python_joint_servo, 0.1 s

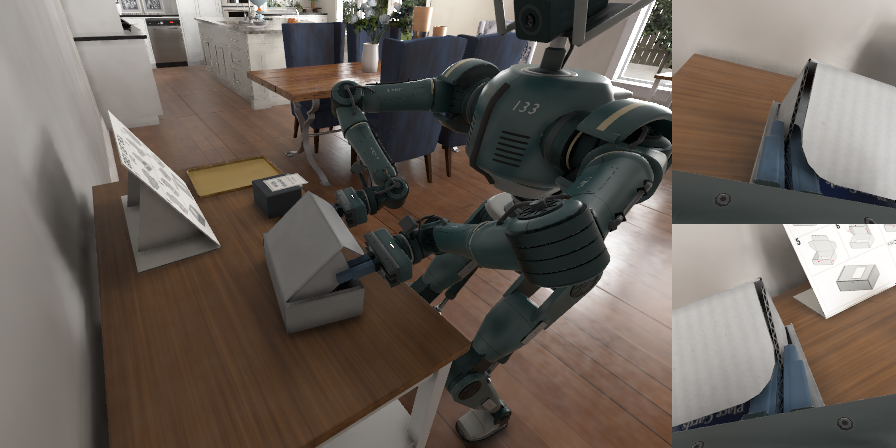R joints 88 21 -125 118 -2 -98 128, 509 -81 109, 98 -5 -20, -7 -99 -8, 2. L joints 90 29 -129 123 -6 -96 129, 502 128 109, 98 6 -20, 7 -99 7, 3. Torso joints 313. Base. Camera 668 599 551, -26 -79 -55, -95 30 2
right.servo_j([1.536, 0.364, -2.183, 2.057, -0.041, -1.705, 2.229])
right.gripper.move(0.002)
left.servo_j([1.572, 0.505, -2.252, 2.148, -0.112, -1.675, 2.243])
left.gripper.move(0.003)
torso.move(0.313)
base.move(0.000, 0.000, 0.000)

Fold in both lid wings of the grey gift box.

right.servo_j([1.534, 0.357, -2.176, 2.047, -0.024, -1.713, 2.220])
right.gripper.move(0.000)
left.servo_j([1.588, 0.522, -2.269, 2.161, -0.121, -1.642, 2.230])
left.gripper.move(0.014)
